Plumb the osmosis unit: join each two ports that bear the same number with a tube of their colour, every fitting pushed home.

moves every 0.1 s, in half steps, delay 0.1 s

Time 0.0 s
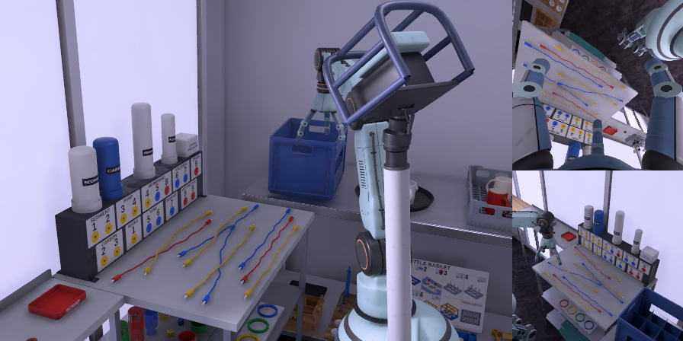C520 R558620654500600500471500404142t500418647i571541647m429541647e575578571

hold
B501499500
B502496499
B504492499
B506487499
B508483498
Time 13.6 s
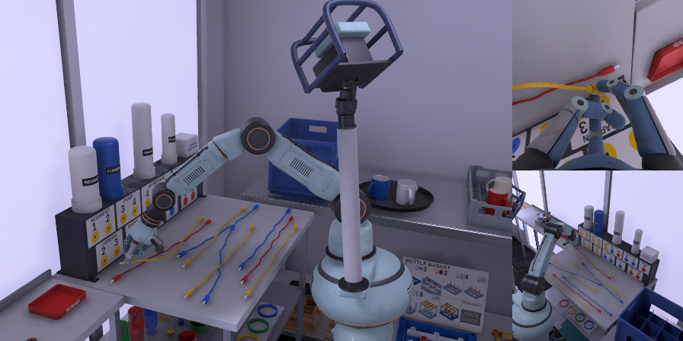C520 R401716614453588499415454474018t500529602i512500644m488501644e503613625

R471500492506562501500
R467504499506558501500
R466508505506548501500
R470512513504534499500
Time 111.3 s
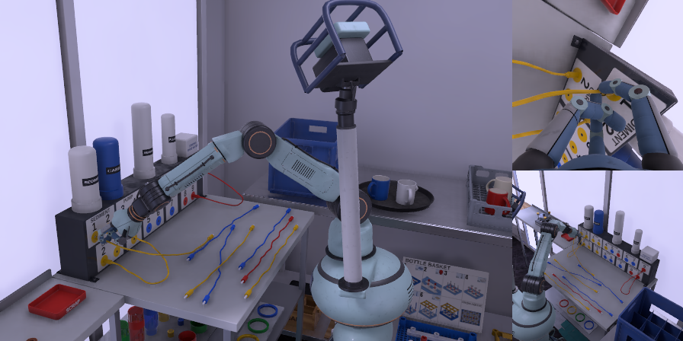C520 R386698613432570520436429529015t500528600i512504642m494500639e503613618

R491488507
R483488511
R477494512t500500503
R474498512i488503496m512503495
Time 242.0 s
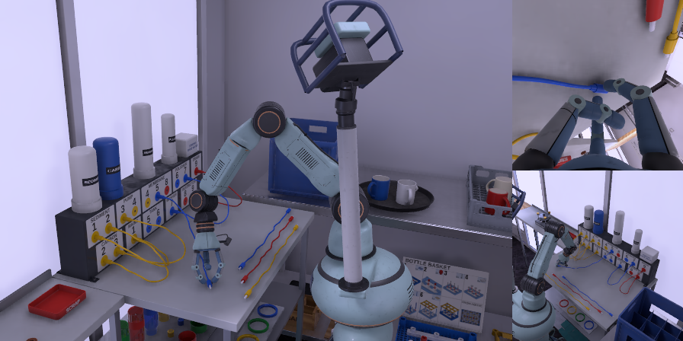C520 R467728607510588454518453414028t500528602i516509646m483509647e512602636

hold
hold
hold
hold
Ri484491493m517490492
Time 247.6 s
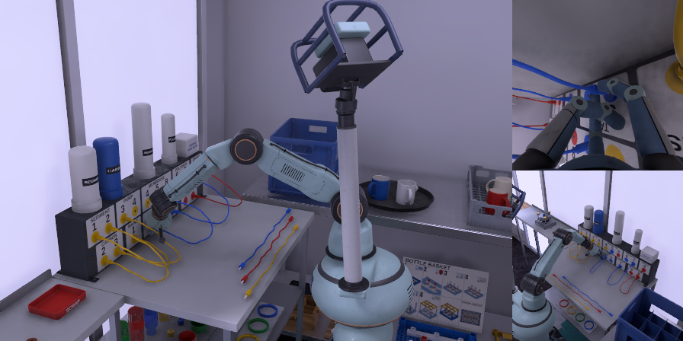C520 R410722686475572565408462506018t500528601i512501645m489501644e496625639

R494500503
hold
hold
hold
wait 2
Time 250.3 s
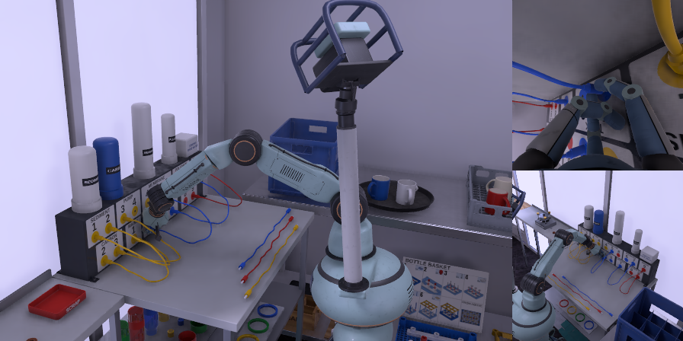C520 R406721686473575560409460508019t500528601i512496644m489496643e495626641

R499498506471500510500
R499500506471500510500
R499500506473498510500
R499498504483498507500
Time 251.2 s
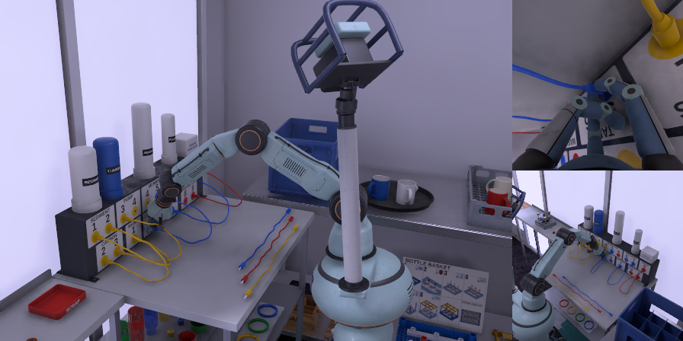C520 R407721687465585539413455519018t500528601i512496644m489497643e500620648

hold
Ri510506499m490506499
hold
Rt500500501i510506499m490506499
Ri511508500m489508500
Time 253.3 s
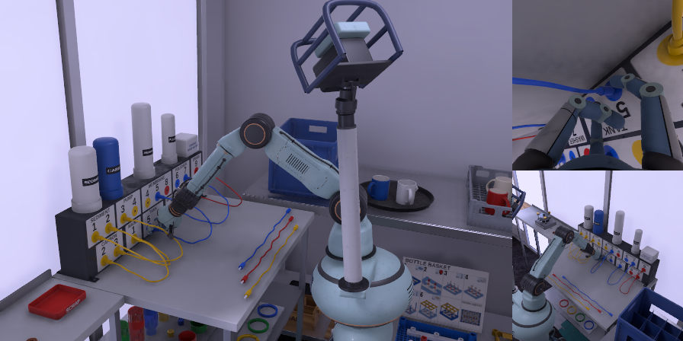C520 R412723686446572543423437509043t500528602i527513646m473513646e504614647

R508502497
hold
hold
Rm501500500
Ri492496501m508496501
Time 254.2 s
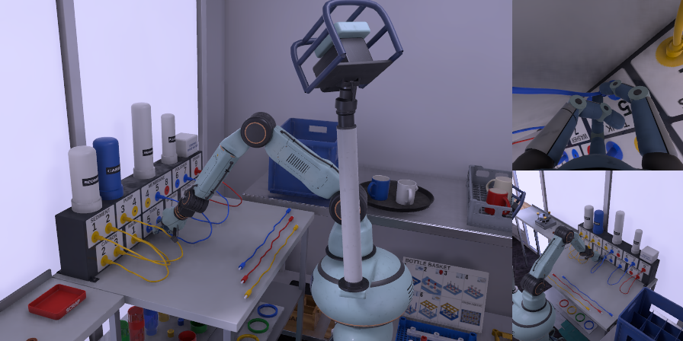C520 R414724686441568543427432507017t500528602i510505642m490505642e504613647

Ri485493489m515492489
Rm514494489
Rt500500498i486497490m514495490
Ri486498492
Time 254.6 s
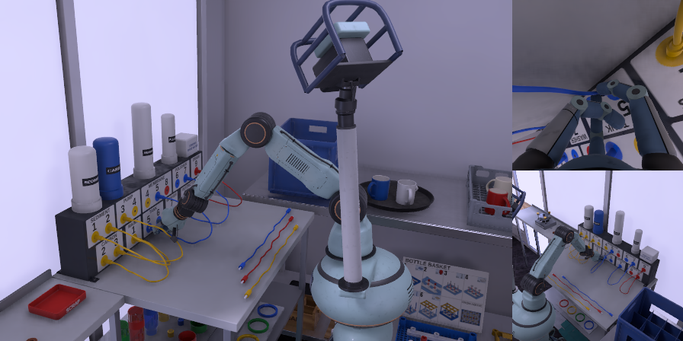C520 R413724686441568543427432507015t500528601i509501641m491502641e504613647

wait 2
R496496501
R488492500
R480492503
R475494508
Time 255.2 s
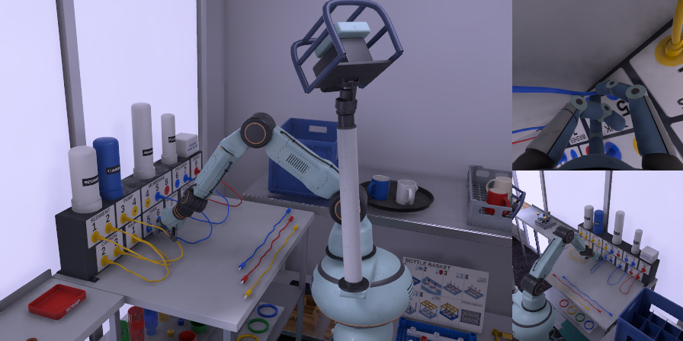C520 R413723686441568543427432507015t500528600i509499640m491500640e504614647

R471496510t500500502m514501493
R469496511i487506496
R466496513t500500499i488510498m513507496
R462496514i489507498m515506496
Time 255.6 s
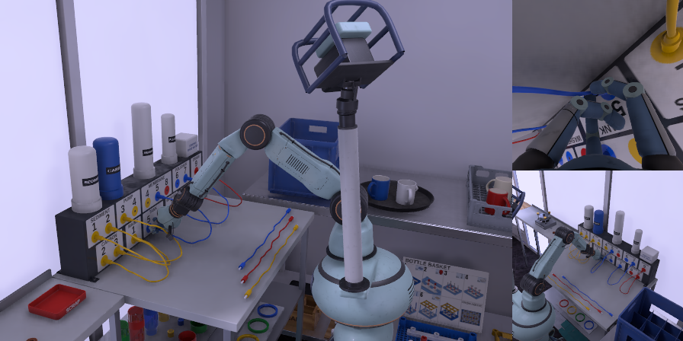C520 R409722687441569543427433507020t500528602i509491636m490491636e503615648

Rm511505497
R475500510
hold
hold
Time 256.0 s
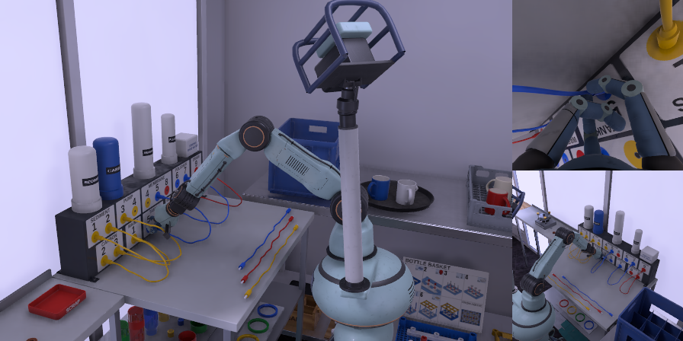C520 R407722687442569543426433507025t500528600i509486633m491486633e502617648

R493504505
R506504501
R514506500
R518504497t500500503i488507498m511504497
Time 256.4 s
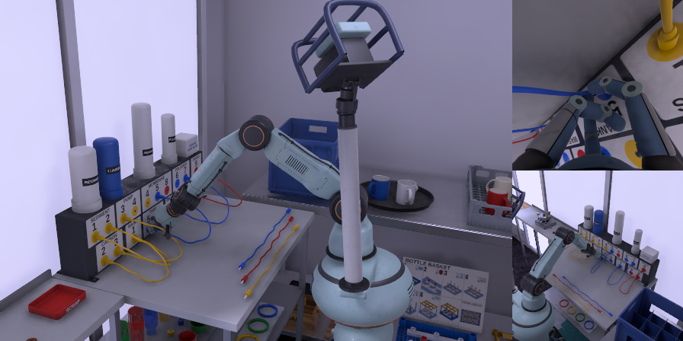C520 R408722687441568543427432507021t500528600i509490635m491490635e503615648

R514504498t500500501i487503495m512501494
Rt500500499m512497492
Ri487500494m512497492
Rt500500499i488501494m512499493
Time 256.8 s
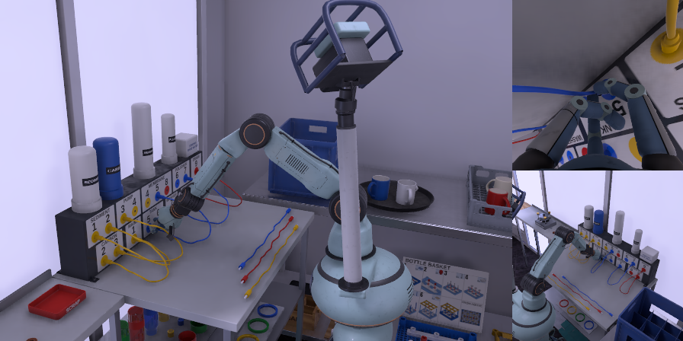C520 R410723686441568543427432507015t500528600i509496639m491497639e503614647

Ri507504502m492504502
Rt500500501i507504499m492504499
Rt500500502i508503499m492503499
Ri509505500m490506501
Rt500500502i506507506m495507506
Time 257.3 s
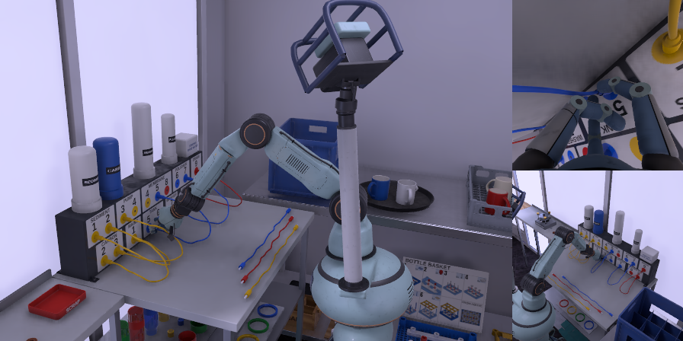C520 R411723687441568543427432507022t500528600i515500639m485500638e503614647

Ri499506504m502505504
Rt500500498i495504503m506503503
Ri496503503m504502503
Rm501502503
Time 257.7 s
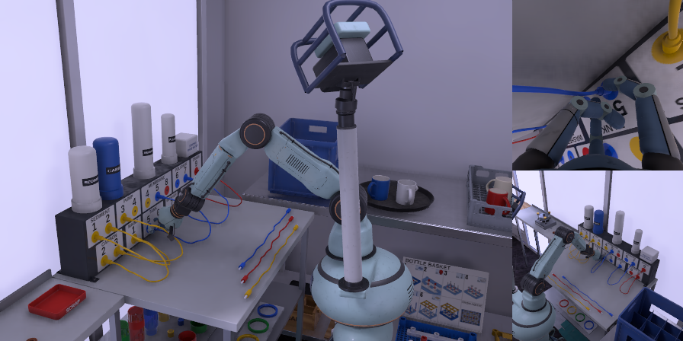C520 R411723686441568543427432507027t500528602i518507643m483507643e503614648

Ri500502503m499502503
hold
Rt500500501m500501501
hold
R500498500t500500502
R504496499499500492500t500500502
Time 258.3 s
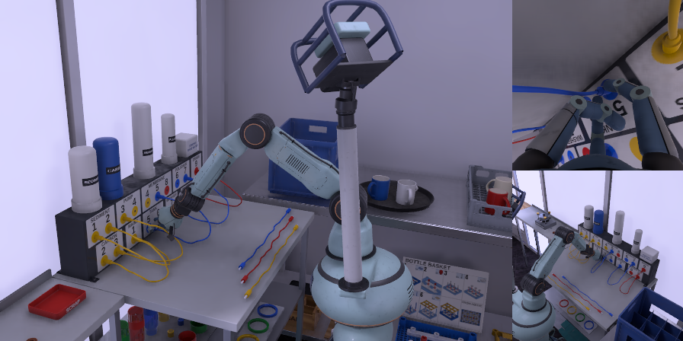C520 R411723686441568543427432507028t500528601i516509647m483509647e503614648

R508494497498500484500
R509492495497500478500
R513490494494498473500
R528482486489492469500
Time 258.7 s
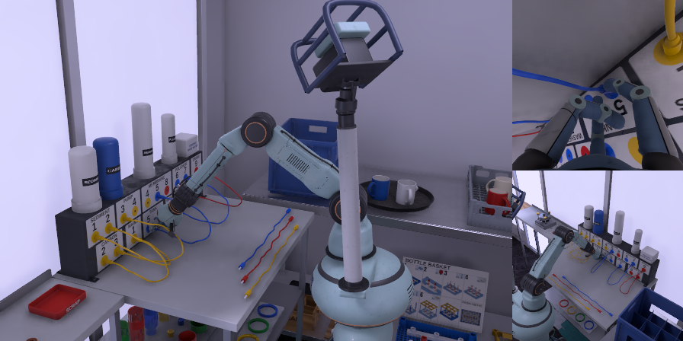C520 R412721686450576542419442508028t500528602i516509647m483510647e504613647

R543472477485486470500
R554458471482476476500
R558448469478470487500
R558442471477466495500
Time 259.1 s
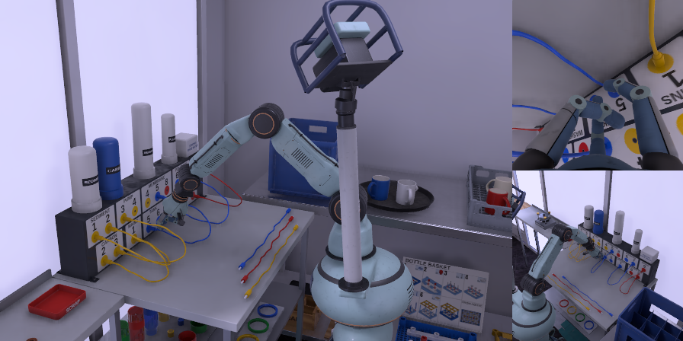C520 R422714680460588526409458502028t500528603i516510647m484510647e511605647

R558444471478464499500
R560450469478462501500
R569472461481460507500
R576498458485460510500
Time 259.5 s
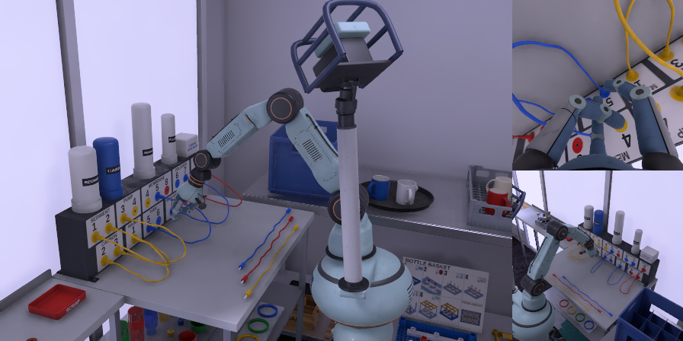C520 R435703672455589501412456484028t500528602i516510647m484510647e525593649

R575512458492462515500
R569518461499464518500
R569520461503464518500
R584526453502454510500
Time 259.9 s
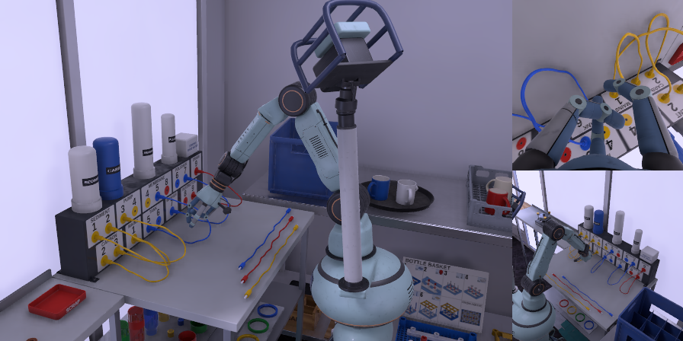C520 R450705663447583484425445462028t500528602i516510647m484510647e534587649

R599530444500444498500
R606532439500440490500
R606532437502438486500
R602530438502440484500
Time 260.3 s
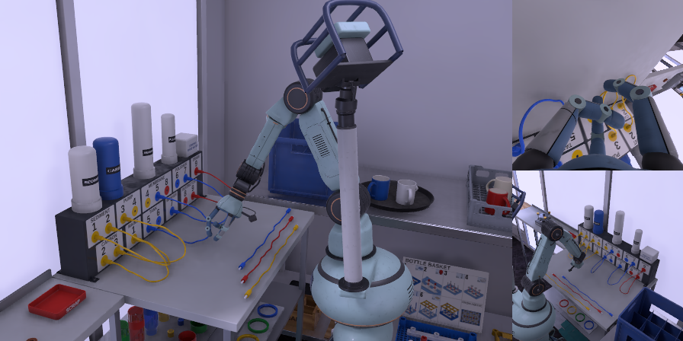C520 R472711650458584466446447435028t500528603i516510647m484510647e539585649

R594528443502446484500
R578524454504458487500
R559518465503468491500
R533510481501482496500
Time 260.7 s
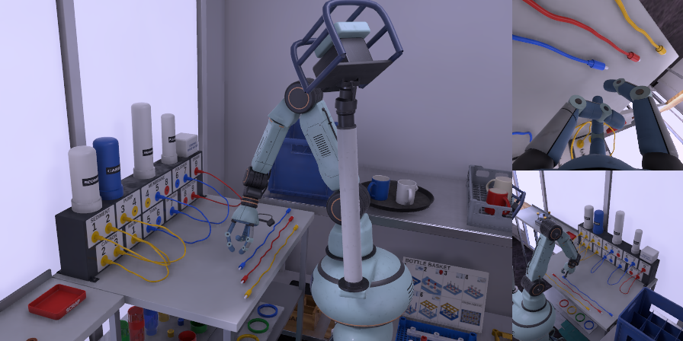C520 R491717638480588456467452419028t500528602i516510647m484510647e539585648

hold
hold
R500502500500500498500
hold
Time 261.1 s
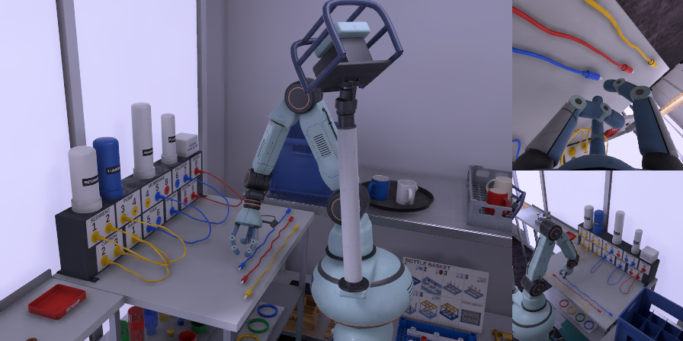C520 R494718636484588456471453417028t500528603i516510647m484510647e539585647

hold
R500502500
R500516500500504500500
R502532500500508500500
R502538500500508500500
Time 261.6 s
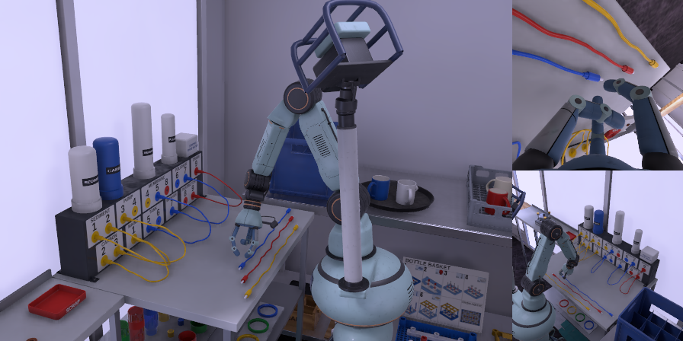C520 R494719636484588456470453417028t500528602i516510647m484510647e538585648

R500536500
R500530500500502500500
R500520500
R500510500
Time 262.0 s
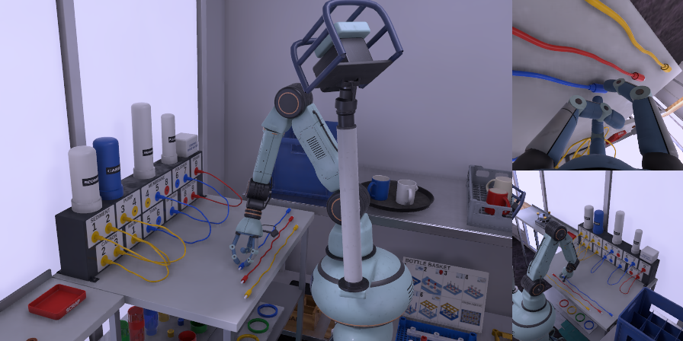C520 R494727636482588456466453419028t500528602i516510647m484510647e531590651

hold
hold
hold
hold
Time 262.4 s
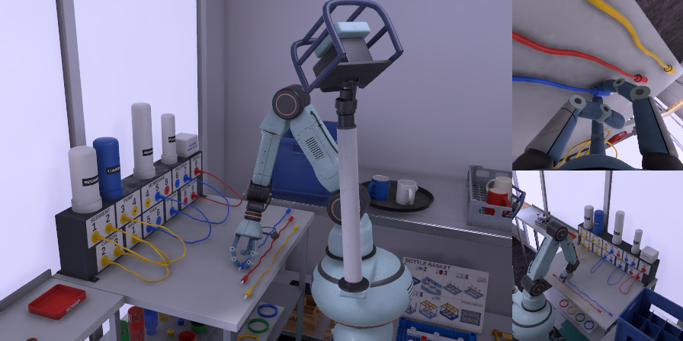C520 R494728636482588456466453419028t500528603i516510647m484510647e530591651

R500502500
hold
hold
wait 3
Ri492495500m509495500
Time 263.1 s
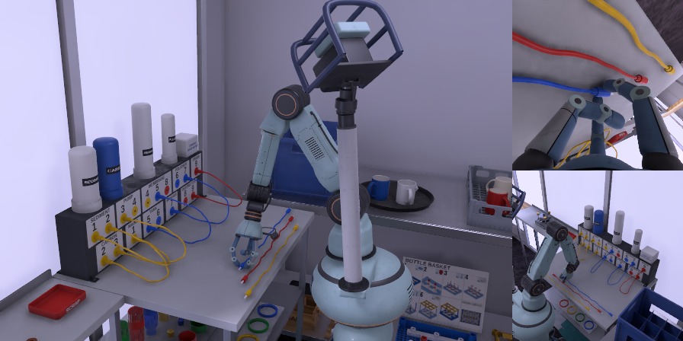C520 R494729636482588456466453419028t500528602i516510647m484510647e530591651

Ri483490493m517490493
Ri483490492m518489491
Ri480489487m519489487
Ri481492488m518492488
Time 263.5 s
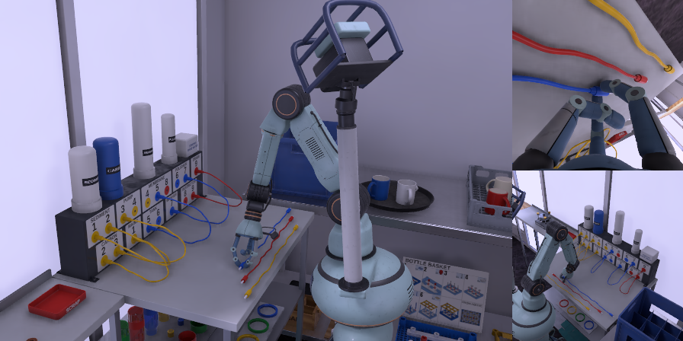C520 R494728636482588456466453419021t500528602i512505646m487505647e530591651

Ri481494489m518495490
Ri481496490
hold
Rt500500499
Rm518497491
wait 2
R500498500
